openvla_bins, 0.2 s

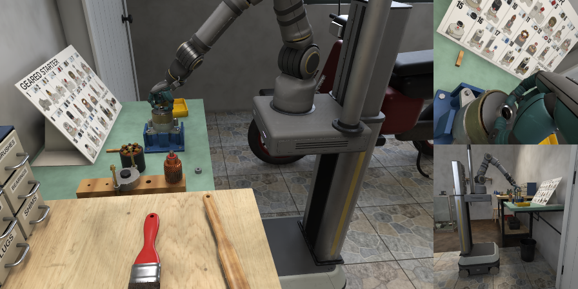R -178 -109 998, 0 85 53, -91 -22 35, 10, tips 14 24 90, 14 56 92, 5 38 53. Base. Camera 1379, 0 -85 -53

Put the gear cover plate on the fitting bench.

129 120 122 128 128 128 0 128 128 128 128 128 128 128 128 128 128 128 128
